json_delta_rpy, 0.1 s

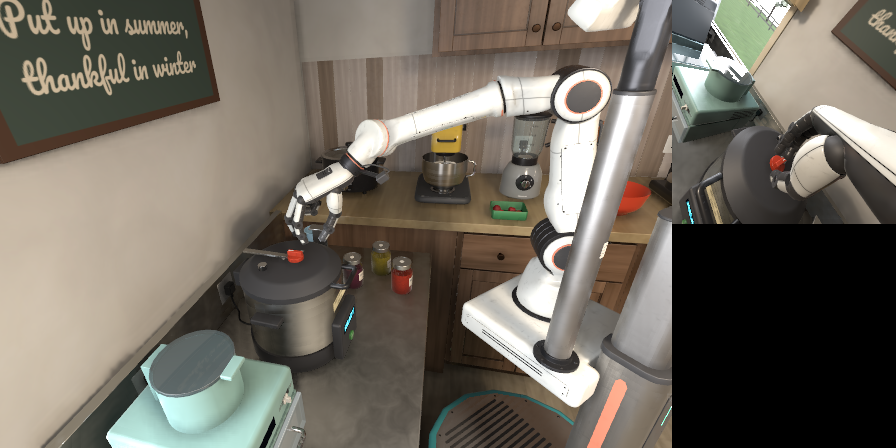R 411 505 1160, 13 15 -98, 25 95 18, 29, tips 21 41 177, 33 91 178, 9 92 178, -14 57 94, -30 55 84. Camera -333 824 1600, 79 -41 -45, -49 -87 -7

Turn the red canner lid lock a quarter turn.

{"arm": {"position": {"x": 8.1, "y": 7.7, "z": 1.4}, "rotation": {"roll": -0.5, "pitch": -0.4, "yaw": 4.2}}}
